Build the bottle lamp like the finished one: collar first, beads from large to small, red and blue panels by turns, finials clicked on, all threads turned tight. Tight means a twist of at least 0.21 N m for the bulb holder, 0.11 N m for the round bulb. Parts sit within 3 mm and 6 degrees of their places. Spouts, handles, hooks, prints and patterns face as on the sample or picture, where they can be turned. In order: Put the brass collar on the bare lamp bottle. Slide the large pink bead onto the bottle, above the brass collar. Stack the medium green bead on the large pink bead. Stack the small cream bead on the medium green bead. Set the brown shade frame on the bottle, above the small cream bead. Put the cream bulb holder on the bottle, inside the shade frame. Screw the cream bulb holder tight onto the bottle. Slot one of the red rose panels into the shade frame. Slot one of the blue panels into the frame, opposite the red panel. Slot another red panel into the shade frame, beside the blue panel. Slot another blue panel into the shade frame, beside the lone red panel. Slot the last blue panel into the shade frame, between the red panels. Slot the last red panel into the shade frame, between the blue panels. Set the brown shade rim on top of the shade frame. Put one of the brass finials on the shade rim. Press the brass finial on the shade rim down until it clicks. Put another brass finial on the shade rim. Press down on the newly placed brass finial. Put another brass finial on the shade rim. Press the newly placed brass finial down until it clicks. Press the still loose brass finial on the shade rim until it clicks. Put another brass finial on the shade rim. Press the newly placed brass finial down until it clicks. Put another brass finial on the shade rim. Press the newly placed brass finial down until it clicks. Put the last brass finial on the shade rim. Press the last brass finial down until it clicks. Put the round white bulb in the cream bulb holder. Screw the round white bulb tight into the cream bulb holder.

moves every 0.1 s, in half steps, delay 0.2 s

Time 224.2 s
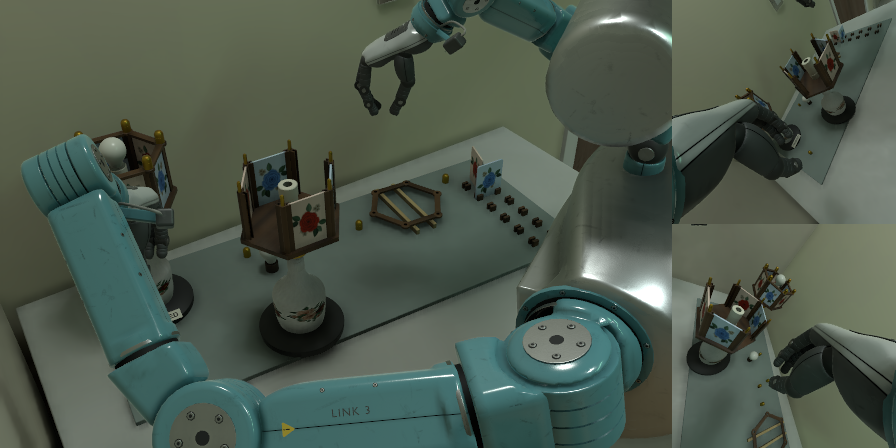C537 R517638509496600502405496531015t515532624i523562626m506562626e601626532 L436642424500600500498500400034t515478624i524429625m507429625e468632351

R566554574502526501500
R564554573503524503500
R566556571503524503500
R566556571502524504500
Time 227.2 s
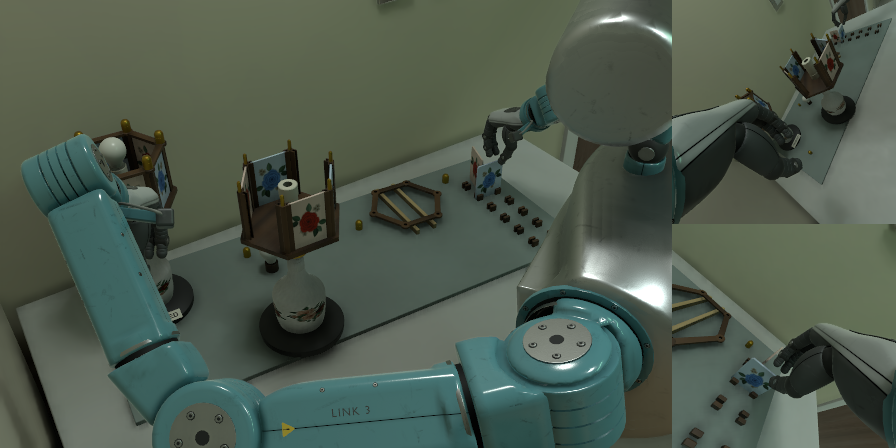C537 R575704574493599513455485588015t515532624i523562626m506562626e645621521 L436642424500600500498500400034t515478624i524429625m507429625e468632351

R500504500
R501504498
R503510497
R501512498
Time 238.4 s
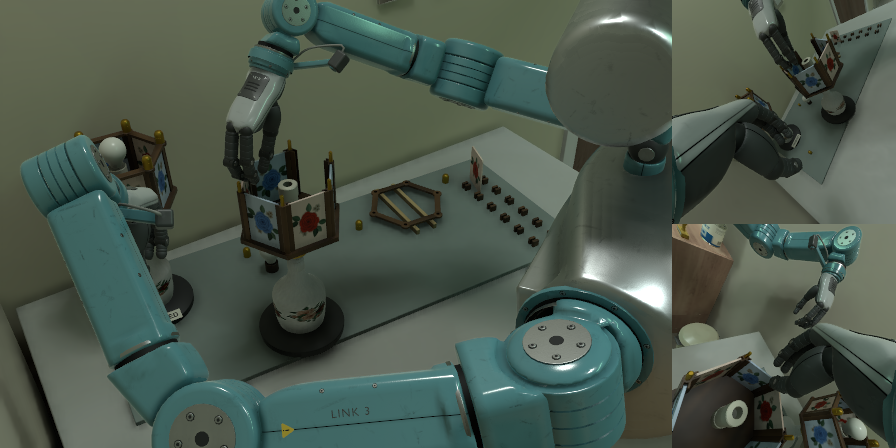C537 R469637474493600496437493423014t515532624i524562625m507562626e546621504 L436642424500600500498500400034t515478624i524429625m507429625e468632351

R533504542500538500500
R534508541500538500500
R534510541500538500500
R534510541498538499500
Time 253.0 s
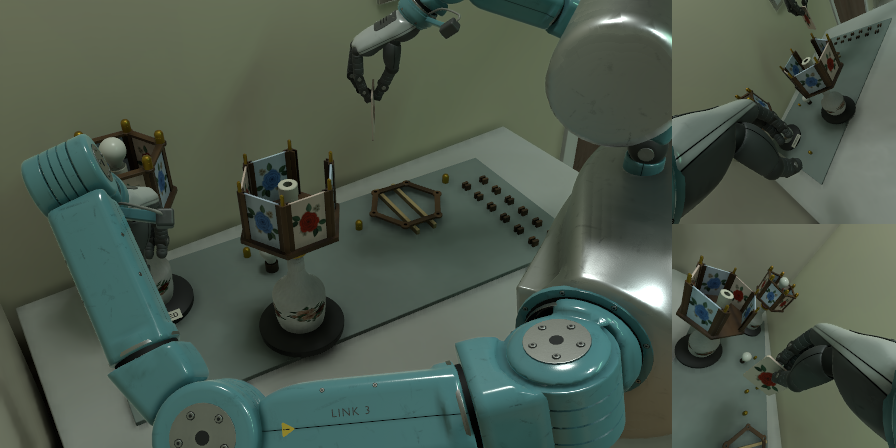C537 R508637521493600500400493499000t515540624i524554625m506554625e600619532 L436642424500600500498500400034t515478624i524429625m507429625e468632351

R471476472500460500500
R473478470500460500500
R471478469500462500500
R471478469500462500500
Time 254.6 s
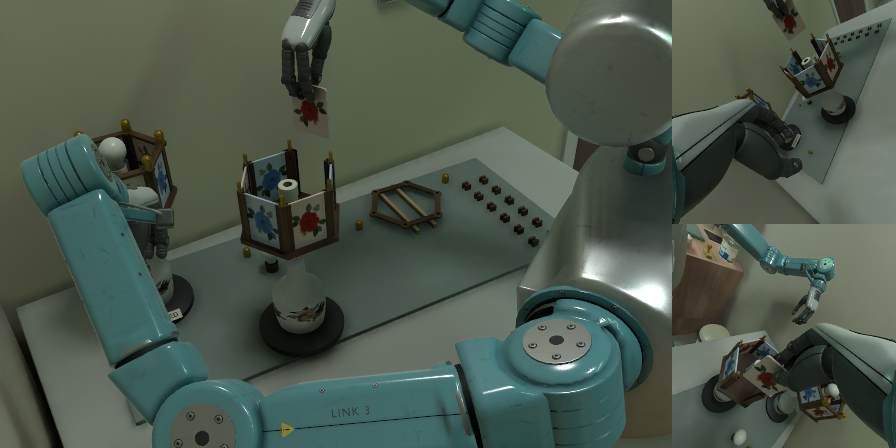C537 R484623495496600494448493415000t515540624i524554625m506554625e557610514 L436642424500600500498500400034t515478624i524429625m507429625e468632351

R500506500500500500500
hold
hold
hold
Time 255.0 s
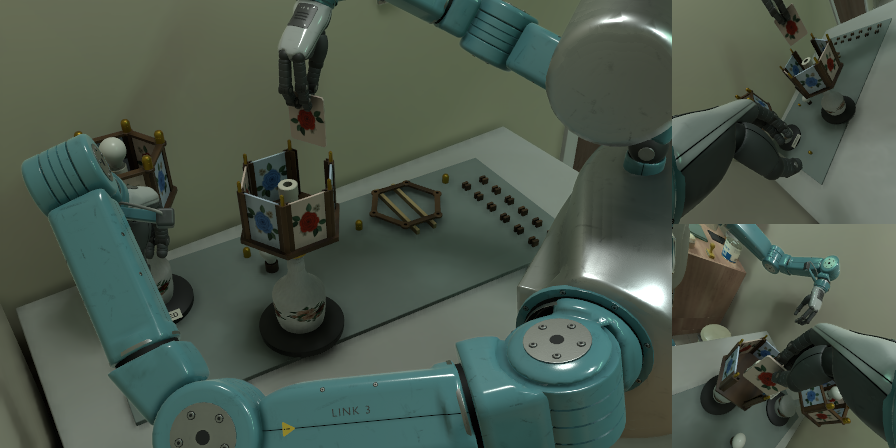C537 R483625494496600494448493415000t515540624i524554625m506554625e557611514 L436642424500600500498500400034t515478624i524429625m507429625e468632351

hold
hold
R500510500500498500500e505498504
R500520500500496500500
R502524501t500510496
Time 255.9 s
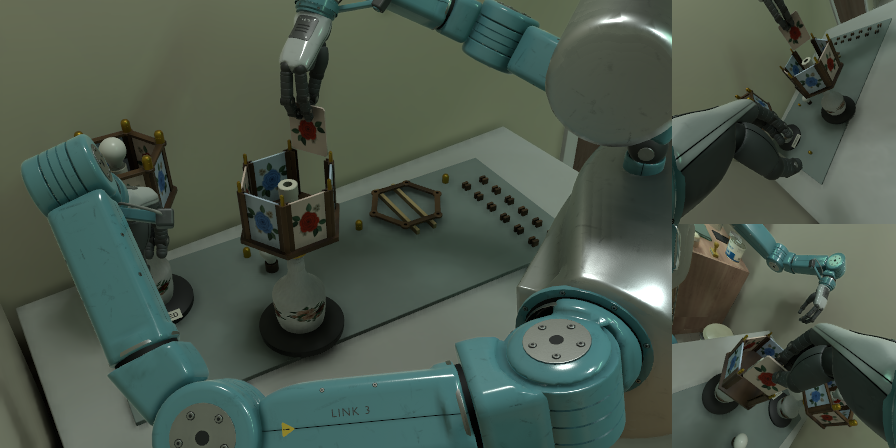C537 R484631494496600494450493414000t514540624i523554625m506554625e558614515 L436642424500600500498500400034t515478624i524429625m507429625e468632351

hold
hold
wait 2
R500502500
R500508500
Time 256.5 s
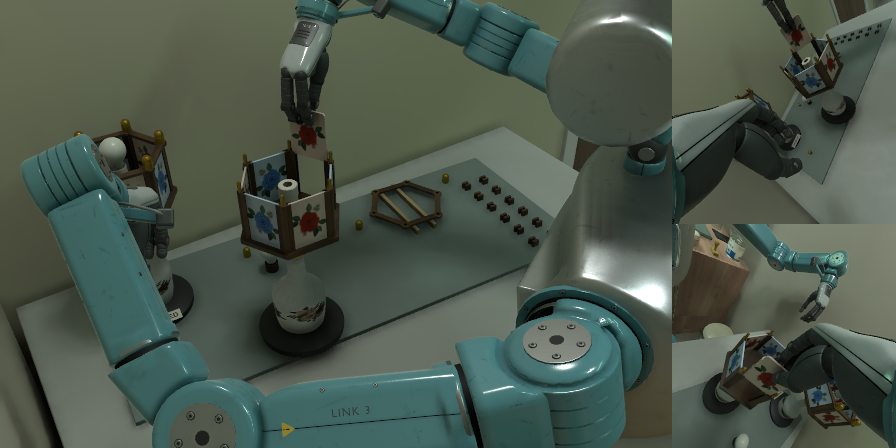C537 R484632494496600494450493414000t514540624i523554625m506554625e558615516 L436642424500600500498500400034t515478624i524429625m507429625e468632351

R500518500
R500528500
R500534500497500500500
R500542500
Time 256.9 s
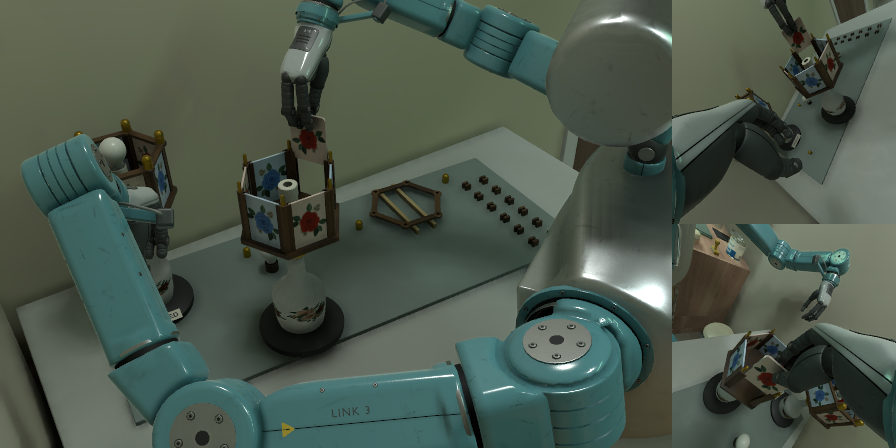C537 R484636494496600494450493414000t514540624i523554625m506554625e559617516 L436642424500600500498500400034t515478624i524429625m507429625e468632351

R500550500
R500554500
R500552500
R500540500
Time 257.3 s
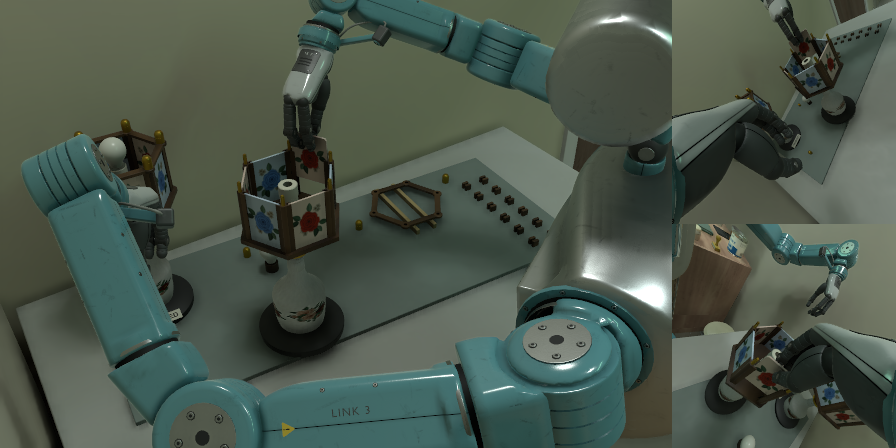C537 R484646494496600493450492414000t514540624i523554625m506554625e561623518 L436642424500600500498500400034t515478624i524429625m507429625e468632351

R500528500
R500514500
hold
hold
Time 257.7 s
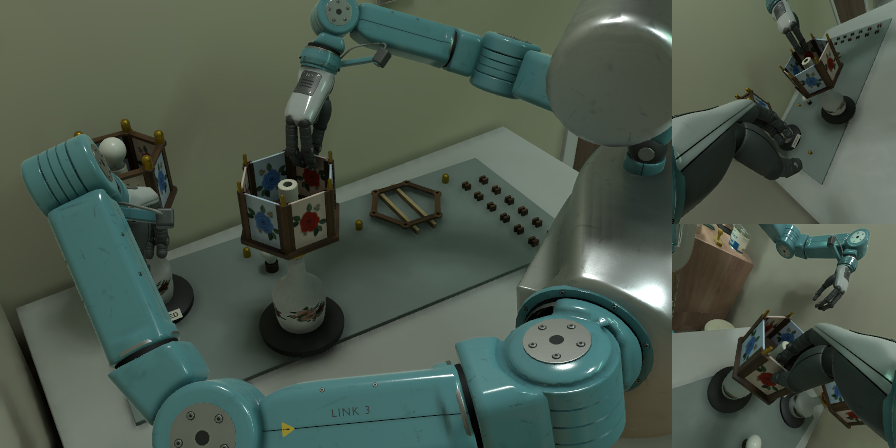C537 R484652494496600493450492414000t514540624i523554625m506554625e562627519 L436642424500600500498500400034t515478624i524429625m507429625e468632351

Rt501508498i499496499m500496499
Rt500503499i500499499m500499499
R500500500t500499500i500501500m500501500
Rt500499500
Rt500498500i500502500m500502500
Rt500498500i500503500m500503500
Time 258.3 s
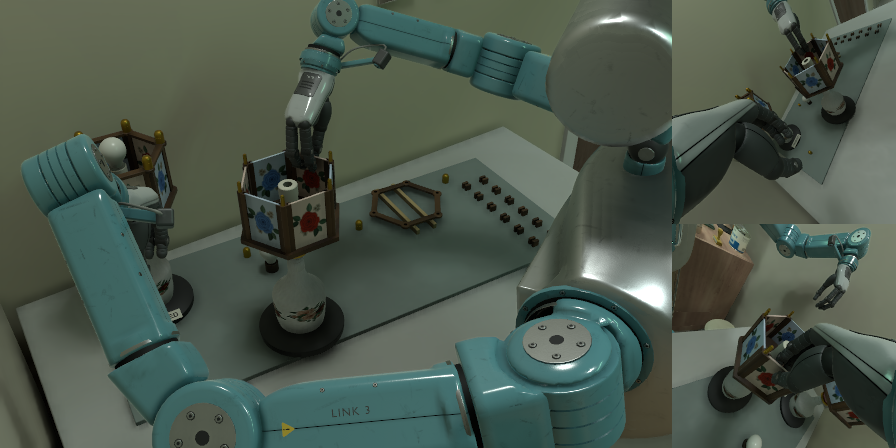C537 R484652494496600493450492414001t514538624i524555625m506555625e562627519 L436642424500600500498500400034t515478624i524429625m507429625e468632351

Rt500495500i500505500m500506500
Ri500505500
Rt501496500
hold
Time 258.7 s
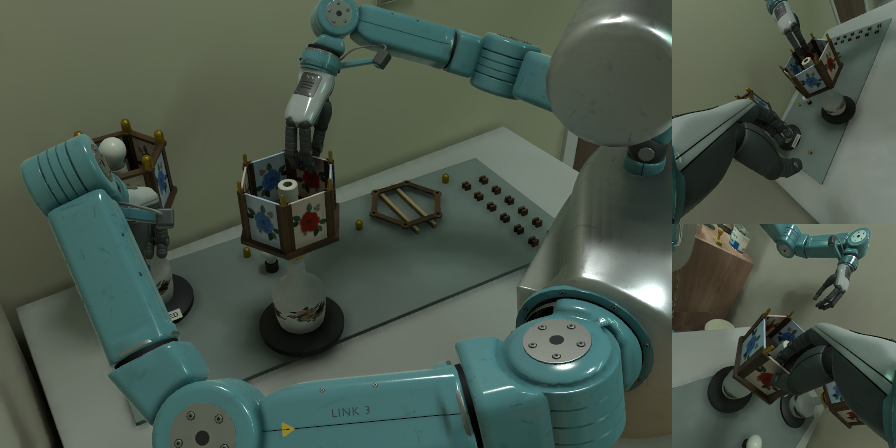C537 R484652494496600493450492414010t514534624i524560625m506560625e562627519 L436642424500600500498500400034t515478624i524429625m507429625e468632351

Rm500501500
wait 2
R500490500t500497500i500504500m500503500
R502478501t500495500i500505500m500505500
R505458504m500504500
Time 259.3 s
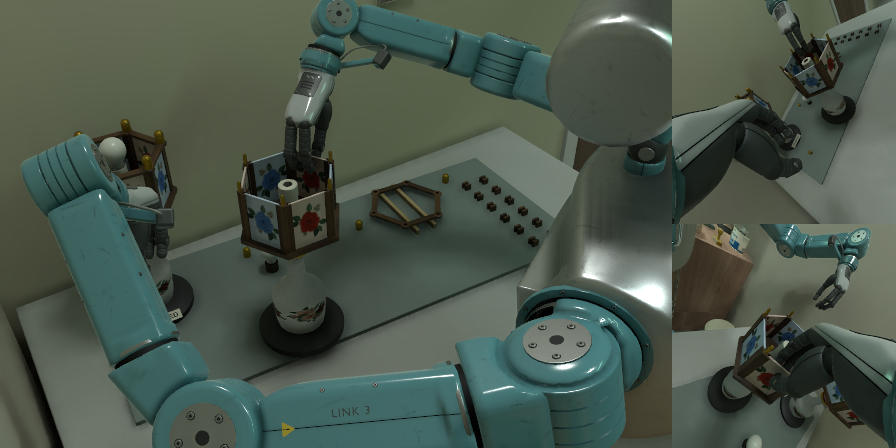C537 R484652494496600493450492414014t515532624i524561625m506562625e562627518 L436642424500600500498500400034t515478624i524429625m507429625e468632351

R513448513501504498500e508466506
R532472539503514500500
R554510564501522498500
R565540576501528498500
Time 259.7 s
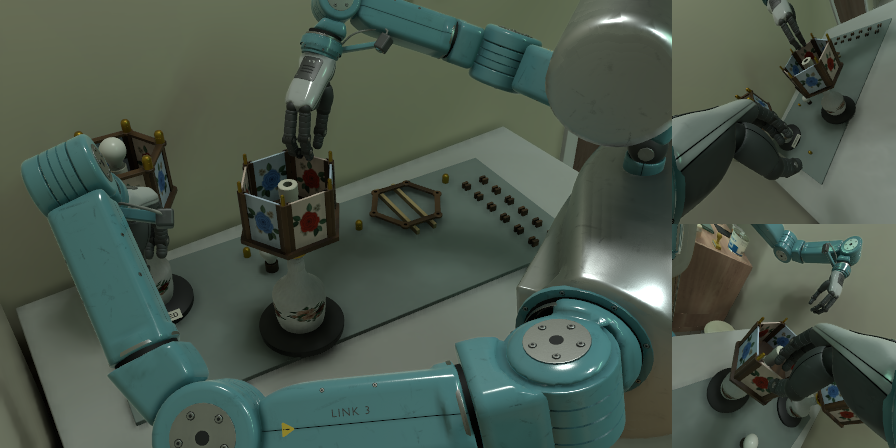C537 R485643496496600494448493415023t515528624i524566625m506566625e565622521 L436643423500600500498500400034t515478624i524429625m507429625e468632351

R566550574501532498500
R564556570501534498500
R563560569501532498500e594522524
R560562569501532498500e591516518
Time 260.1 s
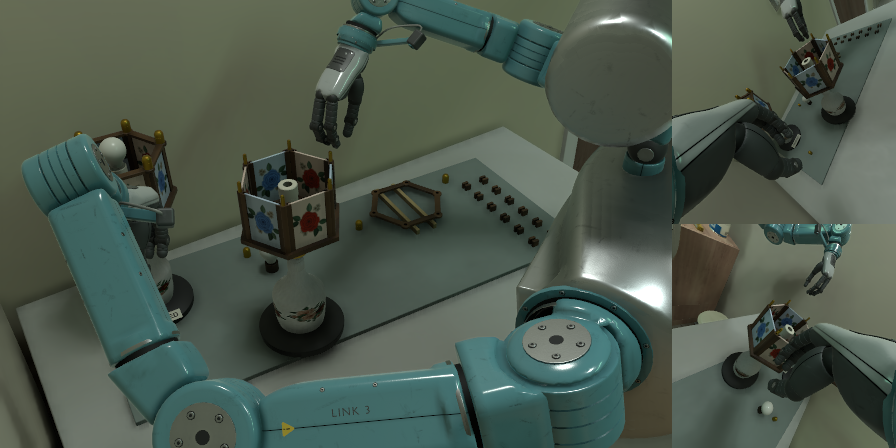C537 R499652512496600496431494428023t515528624i524566625m506566625e584629529 L436642424500600500498500400034t515478624i524429625m507429625e468632351

R560564569501532498500e586514511
R558564568501534498500e583512506
R558564568501534498500
R559566566500532497500
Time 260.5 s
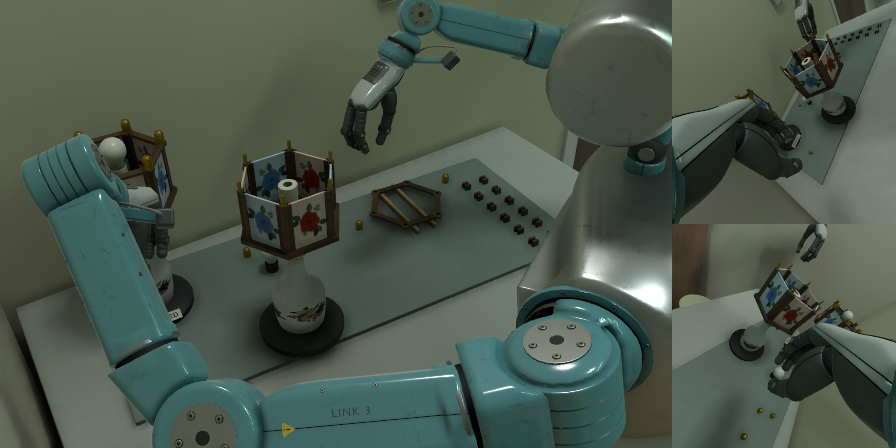C537 R512665526496600498416495446023t515528624i524566625m506566625e603632532 L436642424500600500498500400034t515478624i524429625m507429625e468632351

R559566566500532497500
R557568567501532498500
R555570565503532497500
R556570564503534497500
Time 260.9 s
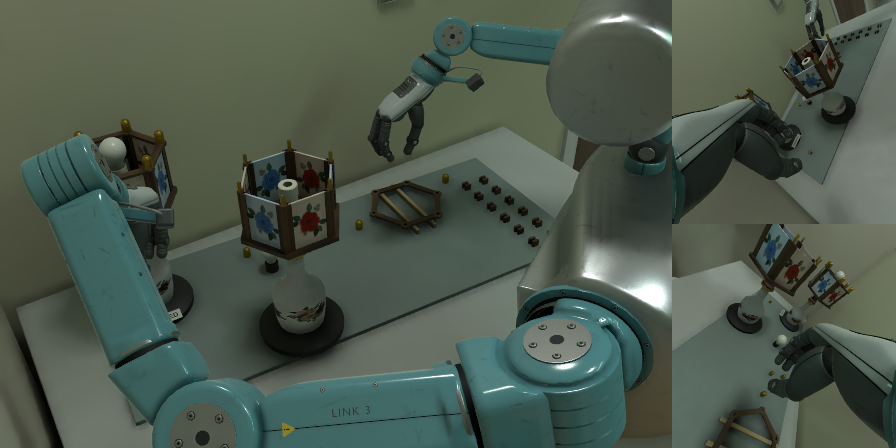C537 R524679540497600498405497468023t515528624i524566625m506566625e617633531 L436642424500600500498500400034t515478624i524429625m507429625e468632351

R555572563500534497500
R552576560500532497500
R548578555501530498500
R539572544501526498500
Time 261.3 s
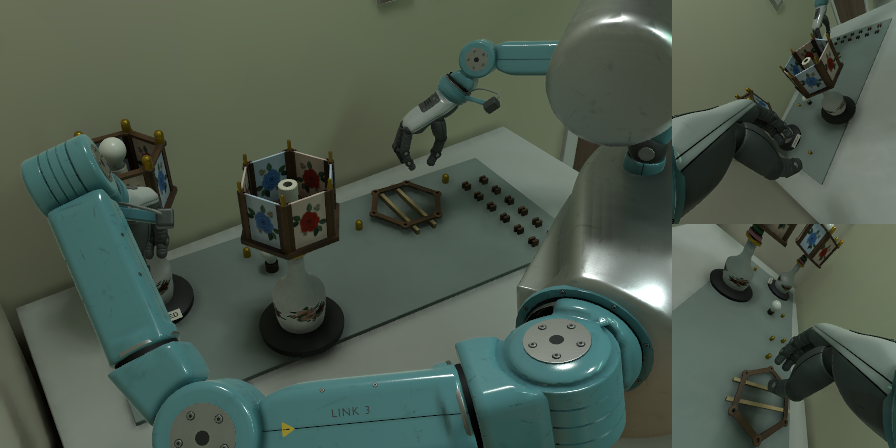C537 R537696555499600499400499494023t515528624i524566625m506566625e624634529 L436642424500600500498500400034t515478624i524429625m507429625e468632351

R527564530501518498500
R513546516501510498500
R505530507
R500514503
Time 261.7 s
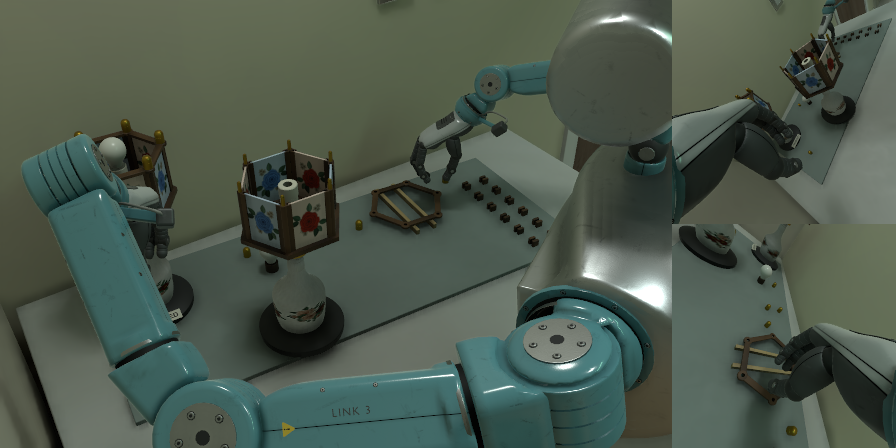C537 R543709562500600500400500509023t515528624i524566625m506566625e625637528 L436642424500600500498500400034t515478624i524429625m507429625e468632351

hold
hold
hold
hold
R500508500
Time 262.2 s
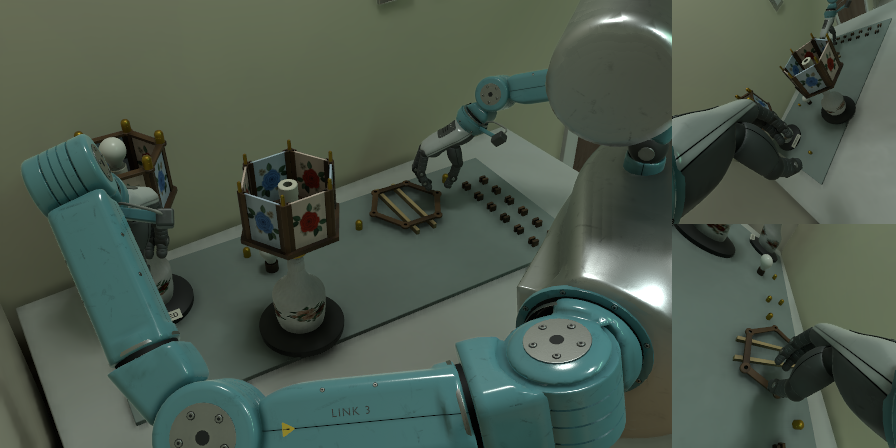C537 R543711563500600500400500509023t515528624i524566625m506566625e625638528 L436642424500600500498500400034t515478624i524429625m507429625e468632351

R501516498
R501530498
R500538500e486512501
R500542500
R499538502
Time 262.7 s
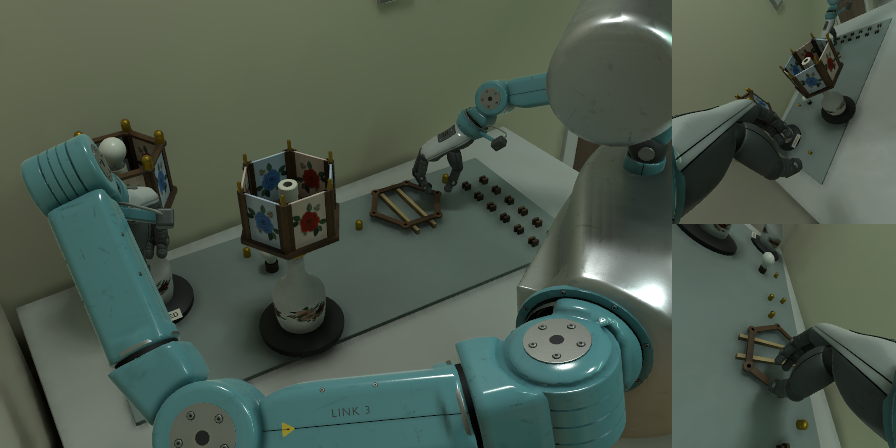C537 R544717562500600500400500509023t515528624i524566625m506566625e623640528 L436642424500600500498500400034t515478624i524429625m507429625e468632351

R501532498
R500520500
R500510500
hold
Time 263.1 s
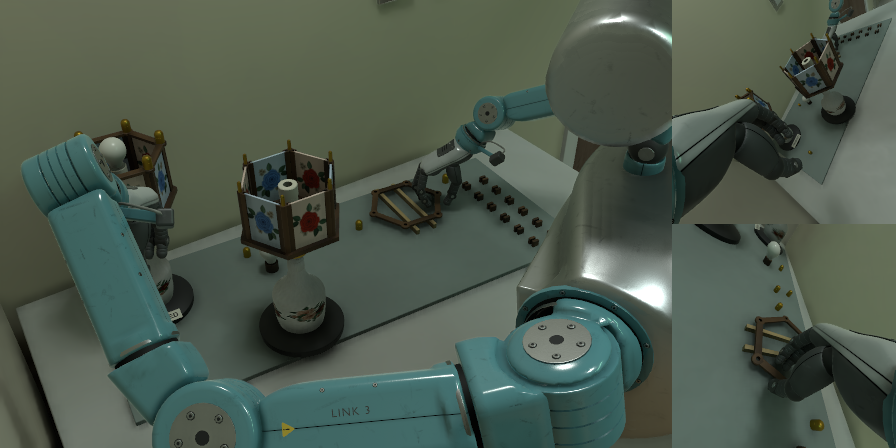C537 R543723562500600500400500509023t515528624i524566625m506566625e621643528 L436642424500600500498500400034t515478624i524429625m507429625e468632351

hold
Rt500503500i500499500m500498500
Rt500505500i500496500m500495500
hold
Rt500504500i500496500m500495500
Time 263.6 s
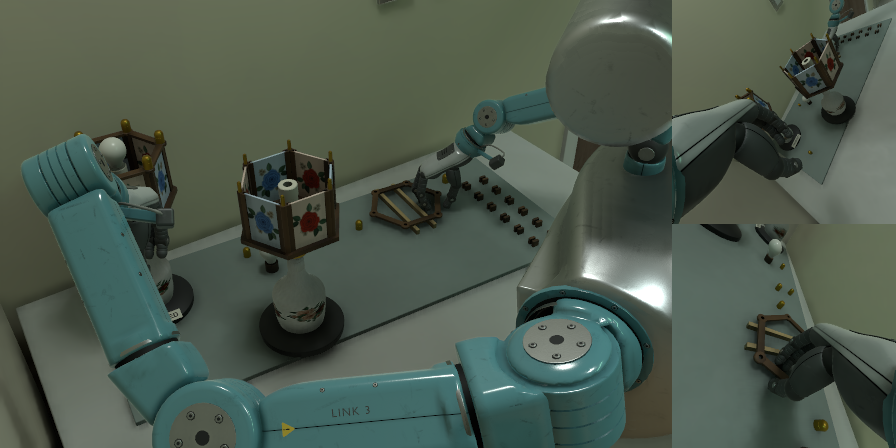C537 R543724562500600500400500509019t515530624i524565625m506564625e621643528 L436642424500600500498500400034t515478624i524429625m507429625e468632351

Rt500503500i500496500m500495500
Rt500503500i500496500m500495500
Rt500504500i500496500m500495500
Rt500499500i500496500m500500499
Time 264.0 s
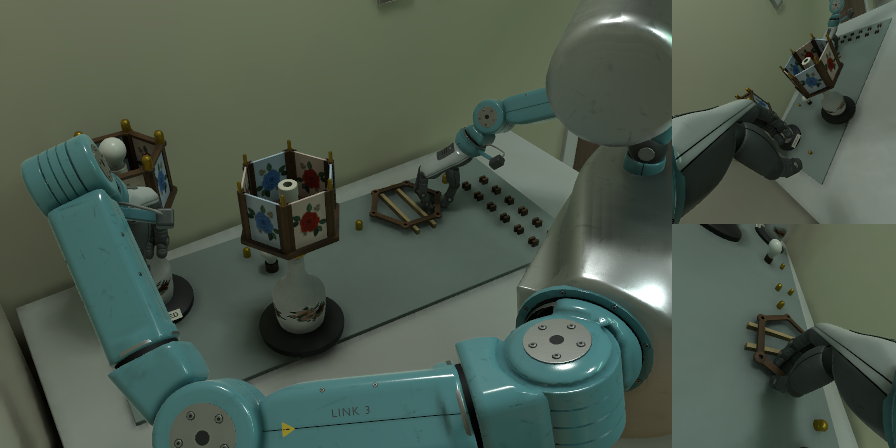C537 R543723562500600500400500509010t515534624i524559625m506558626e621643528 L436642424500600500498500400034t515478624i524429625m507429625e468632351

Rt500501500i500499500m500499499
Rt500506498i500499499m500497498
Rt501512497i499498499m500495499
Rt501514496i499496498m500494498
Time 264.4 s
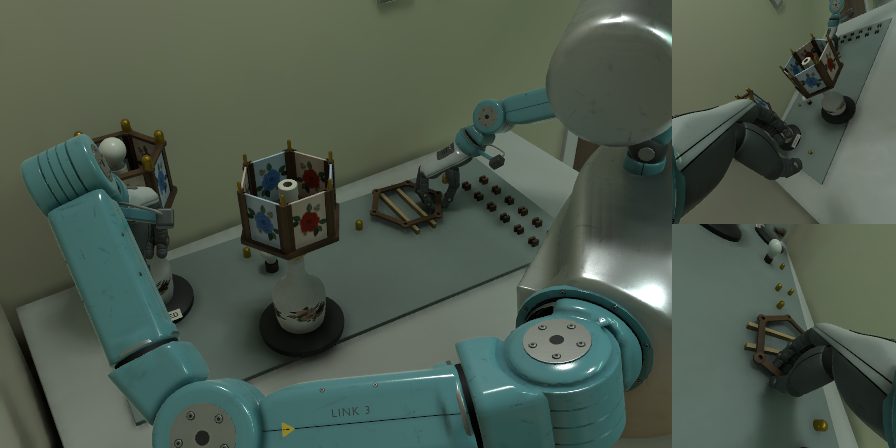C537 R543723562500600500400500509009t515533625i524558625m506558625e621643528 L436642424500600500498500400034t515478624i524429625m507429625e468632351

Rt501512496i499495498
Rm499493497
hold
hold
